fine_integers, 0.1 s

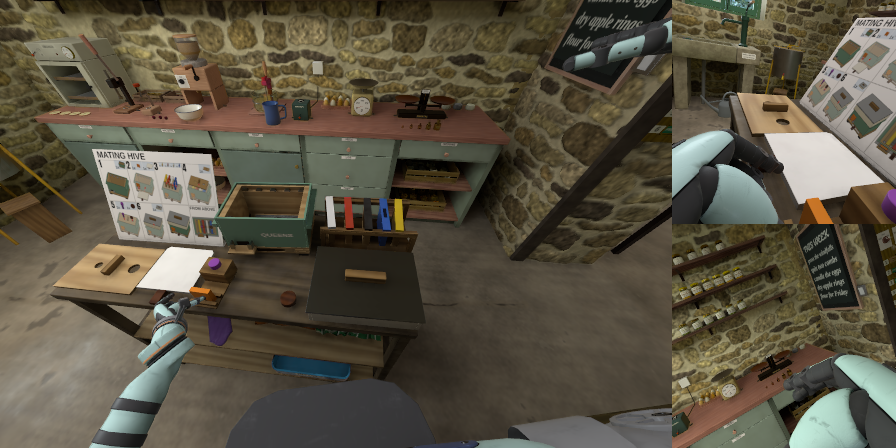R 338 -310 1523, 78 52 -35, 56 -83 3, 81, tips 13 -10 103, 18 89 104, 3 90 105. L 422 373 973, 80 -17 -57, -21 -98 1, 54, tips 13 6 104, 13 -84 105, 5 -36 62. Base. Head -6 45. Camera 73 -10 1566, 70 -8 -71, -11 -99 0
33772,-30977,152311,-22415,-7169,-15712,8060,1259,-1034,10330,1784,8897,10428,338,8961,10529,42243,37265,97264,26840,-2776,14000,5401,1281,626,10449,1311,-8428,10543,545,-3642,6242,0,0,0,-1100,7800

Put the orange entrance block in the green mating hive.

33789,-30990,152304,-22418,-7165,-15708,8060,1258,-1031,10331,1785,8896,10429,337,8961,10529,43620,36951,96164,26816,-3075,13986,5372,1282,645,10495,1315,-8440,10559,546,-3637,6291,-8,3,1,-1100,7796
